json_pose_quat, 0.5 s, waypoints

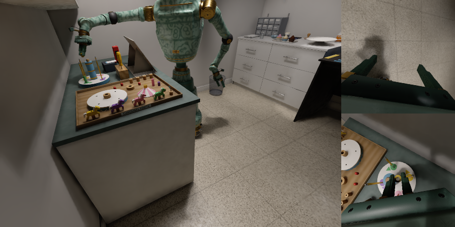R 581 -561 1011, 55 0 -84, 0 -100 0, 17. L -125 392 539, 8 46 -88, 84 45 31, 110. Base. Camera 1469 419 1233, -78 -30 -55, -32 95 -6
{"right": {"position": [0.581, -0.561, 1.011], "rotation": [0.002, 0.959, -0.002, 0.285], "gripper": 0.017}, "left": {"position": [-0.125, 0.392, 0.539], "rotation": [0.078, -0.474, -0.847, -0.227], "gripper": 0.110}, "base": [0.000, 0.000, 0.000]}

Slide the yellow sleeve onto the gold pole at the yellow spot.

{"right": {"position": [0.582, -0.560, 1.011], "rotation": [0.003, 0.959, -0.002, 0.284], "gripper": 0.012}, "left": {"position": [-0.124, 0.393, 0.538], "rotation": [0.079, -0.475, -0.847, -0.225]}, "base": [-0.016, -0.016, 0.000]}
